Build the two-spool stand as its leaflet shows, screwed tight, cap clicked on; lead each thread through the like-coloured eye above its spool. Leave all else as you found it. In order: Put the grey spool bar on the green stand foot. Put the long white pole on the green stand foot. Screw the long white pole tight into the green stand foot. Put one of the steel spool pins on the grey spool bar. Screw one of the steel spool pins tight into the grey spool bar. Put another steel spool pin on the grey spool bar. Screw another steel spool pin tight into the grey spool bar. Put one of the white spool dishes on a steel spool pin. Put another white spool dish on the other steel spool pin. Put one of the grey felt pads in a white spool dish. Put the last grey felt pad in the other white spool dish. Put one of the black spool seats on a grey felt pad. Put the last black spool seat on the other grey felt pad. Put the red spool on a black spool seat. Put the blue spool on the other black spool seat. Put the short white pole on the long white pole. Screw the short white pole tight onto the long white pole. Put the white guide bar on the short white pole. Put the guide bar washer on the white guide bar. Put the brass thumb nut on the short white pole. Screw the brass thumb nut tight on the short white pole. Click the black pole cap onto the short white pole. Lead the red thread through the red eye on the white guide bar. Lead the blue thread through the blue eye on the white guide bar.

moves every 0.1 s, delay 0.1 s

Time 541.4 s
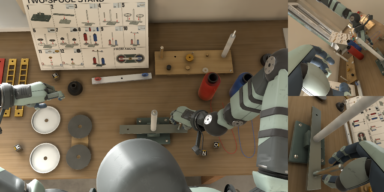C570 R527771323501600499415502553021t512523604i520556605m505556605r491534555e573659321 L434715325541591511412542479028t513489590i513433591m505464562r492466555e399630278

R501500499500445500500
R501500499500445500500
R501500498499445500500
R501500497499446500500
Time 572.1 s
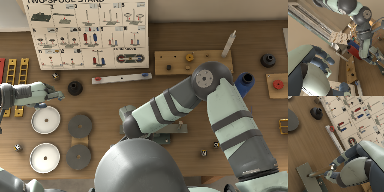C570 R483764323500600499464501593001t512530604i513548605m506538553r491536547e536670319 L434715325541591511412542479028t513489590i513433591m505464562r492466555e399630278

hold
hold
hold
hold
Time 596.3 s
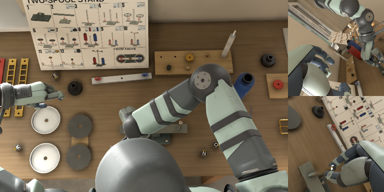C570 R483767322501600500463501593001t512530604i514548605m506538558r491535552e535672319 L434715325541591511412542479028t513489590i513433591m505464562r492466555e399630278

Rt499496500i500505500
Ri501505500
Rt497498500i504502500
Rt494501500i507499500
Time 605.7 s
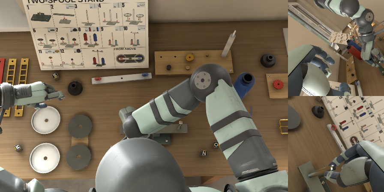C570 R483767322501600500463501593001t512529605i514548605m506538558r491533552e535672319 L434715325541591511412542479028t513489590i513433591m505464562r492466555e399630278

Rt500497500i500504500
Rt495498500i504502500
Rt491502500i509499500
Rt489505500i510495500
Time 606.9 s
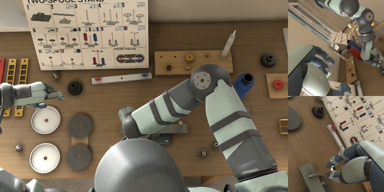C570 R482767322500600500463500593000t506532605i519546606m506538558r491533552e535672319 L434715325541591511412542479028t513489590i513433591m505464562r492466555e399630278

Rt511512496i498489495
Rt508512495i498489495
Ri499488495
hold
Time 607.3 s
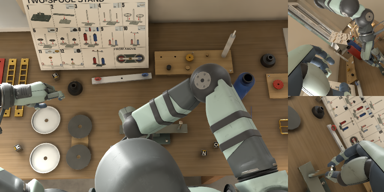C570 R483767322500600500463501593000t510531605i516547605m506538558r491533552e535672319 L434715325541591511412542479028t513489590i513433591m505464562r492466555e399630278

Rt507514495
Rt502499500i500502500
Rt501496500i499505500
Rt501496500i500505500
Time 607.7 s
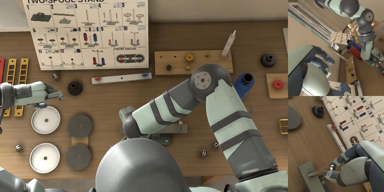C570 R483767322500600500463501593001t513529605i513549605m506538558r491533552e535672319 L434715325541591511412542479028t513489590i513433591m505464562r492466555e399630278

Rt497497500i502503500
Rt492500500i507500500
Rt489504500i510496500
Rt491506500i509495500
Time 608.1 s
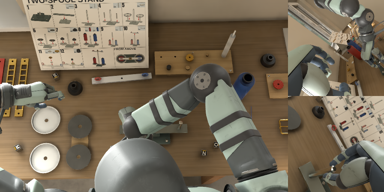C570 R482767322500600500463501593007t510526605i516553605m506538558r491533552e535672319 L434715325541591511412542479028t513489590i513433591m505464562r492466555e399630278

Rt498508499i503493499
Rt506510498i497490497
Rt511513497i494487495
Rt512507499i495491497
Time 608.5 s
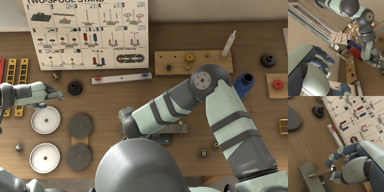C570 R483767322500600500463501593000t504533604i523546604m506538558r491533552e535672319 L434715325541591511412542479028t513489590i513433591m505464562r492466555e399630278

hold
Rt511508498
Rt510509497i496491496
Rt510511496i496490495
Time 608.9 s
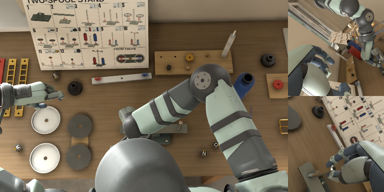C570 R483767322500600500463501593000t507532605i520546605m506538558r491533552e535672319 L434715325541591511412542479028t513489590i513433591m505464562r492466555e399630278

Rt510511495
Rt508511495
Rt508513495i500488495
hold
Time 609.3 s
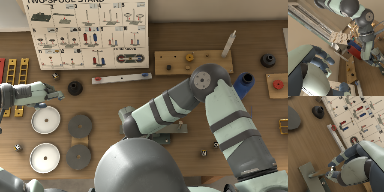C570 R483767322500600500463501593000t510532604i515547605m506538558r491533552e535672319 L434715325541591511412542479028t513489590i513433591m505464562r492466555e399630278

Rt503498500i498501500
Rt503496500i498504500
Rt503494500i499505500
Rt500496500i501504500
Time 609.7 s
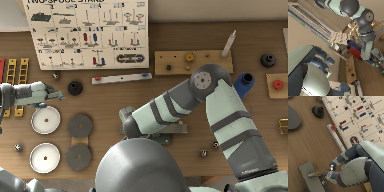C570 R483767322500600500463501593003t512529605i513550605m506538558r491533552e535672319 L434715325541591511412542479028t513489590i513433591m505464562r492466555e399630278

Rt494499500i505502500
Rt490503500i509498500
Rt489506500i509495500
Rt494507499i505494499
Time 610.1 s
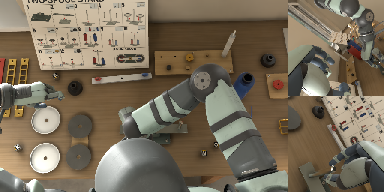C570 R483767322500600500463501593007t508526605i518553605m506538558r491533552e535672319 L434715325541591511412542479028t513489590i513433591m505464562r492466555e399630278

Rt502509499i499491498
Rt510512498i495488496
Rt511512498i494487496
Rt511507499i496492497
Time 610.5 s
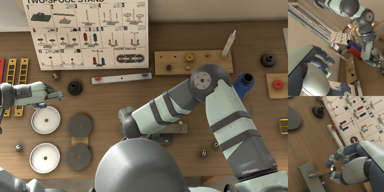C570 R483767322500600500463501593000t505534604i522545604m506538558r491533552e535672319 L434715325541591511412542479028t513489590i513433591m505464562r492466555e399630278

Rt511507498
Rt512509497
Rt511510496i497490495
Rt511511496
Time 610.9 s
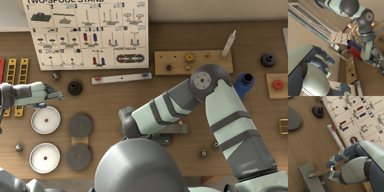C570 R483767322500600500463501593000t507532605i519546605m506538558r491533552e535672319 L434715325541591511412542479028t513489590i513433591m505464562r492466555e399630278

Rt510512495i497488495
Rt509514495i499488495
hold
hold
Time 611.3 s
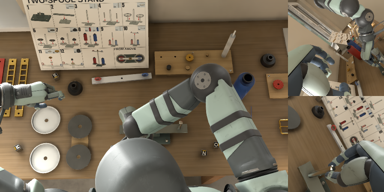C570 R483767322500600500463501593000t511530605i515548605m506538558r491533552e535672319 L434715325541591511412542479028t513489590i513433591m505464562r492466555e399630278

Rt503498500i499503500
Rt503495500i498506500
Rt502495500
Rt497498500i503503500
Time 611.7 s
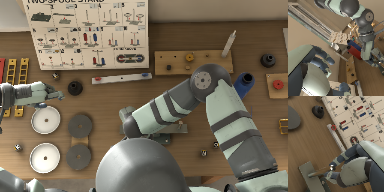C570 R483767322500600500463501593004t512528605i514550605m506538558r491533552e535672319 L434715325541591511412542479028t513489590i513433591m505464562r492466555e399630278

Rt492501500i508499500
Rt489505500i510496500
Rt492506499i507494499
Rt499508499i502492499
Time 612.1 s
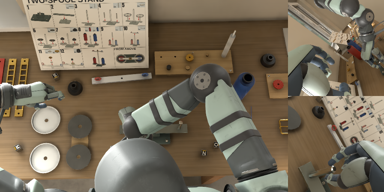C570 R483767322500600500463501593004t504528605i522551605m506538558r491533552e535672319 L434715325541591511412542479028t513489590i513433591m505464562r492466555e399630278

Rt507511498i496489497
Rt511513498i494487496
Rt511507499i495491497
Rt511507499i496492497
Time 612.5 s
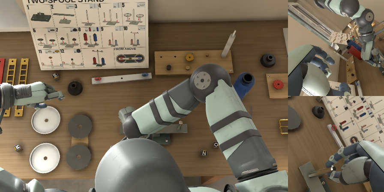C570 R483767322500600500463501593000t505534604i520545605m506538558r491533552e535672319 L434715325541591511412542479028t513489590i513433591m505464562r492466555e399630278

Rt511508497
Rt511510497i498491496
Rt510512495i498490495
Rt510513495i498489495
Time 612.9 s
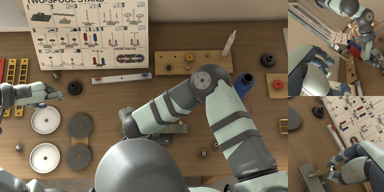C570 R483767322500600500463501593000t508531605i518547605m506538558r491533552e535672319 L434715325541591511412542479028t513489590i513433591m505464562r492466555e399630278

Ri498488495
Rt508514495
hold
Rt503499500i499501500
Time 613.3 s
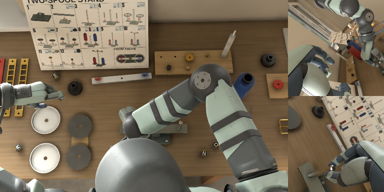C570 R483767322500600500463501593000t511530605i514548605m506538558r491533552e535672319 L434715325541591511412542479028t513489590i513433591m505464562r492466555e399630278

Rt503496500i499504500
Rt503495500i499505500
Rt499497499i501504499
Rt493500499i506501499
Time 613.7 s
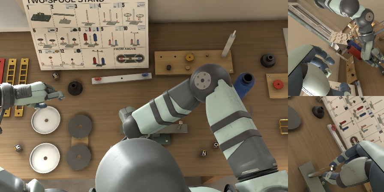C570 R483767322500600500463501593006t514527605i513551605m506538558r491533552e535672319 L434715325541591511412542479028t513489590i513433591m505464562r492466555e399630278

Rt489504500i509497500
Rt489506500i509495500
Rt496507500i504494500
Rt504510499i498491498
